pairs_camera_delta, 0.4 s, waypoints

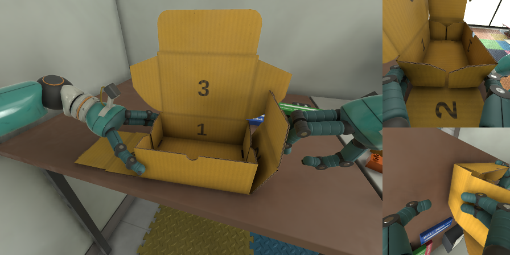R 184 48 294, -55 48 68, -81 -48 -32, 51, tips 0 -35 132, 12 34 134, -12 34 134. L -82 33 367, 89 46 8, -21 55 -81, 126, tips 0 78 143, 12 -76 144, -12 -75 145. Base. Head 13 34. Camera 1048, 0 -83 -56

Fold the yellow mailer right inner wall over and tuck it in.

R: position x=-64 y=-10 z=+6 rotation rx=+2.0 ry=-1.9 rz=+1.2 grip=+1 index index_x=+0 index_y=+1 index_z=+0 middle middle_x=+0 middle_y=+0 middle_z=+0 | L: position x=+1 y=+1 z=+0 rotation rx=-0.1 ry=-0.1 rz=+0.0 grip=-2 thumb thumb_x=+0 thumb_y=-10 thumb_z=+4 index index_x=+0 index_y=+2 index_z=+1 middle middle_x=+0 middle_y=+10 middle_z=+4 | base forward=+0 left=+0 turn_left=+0.0
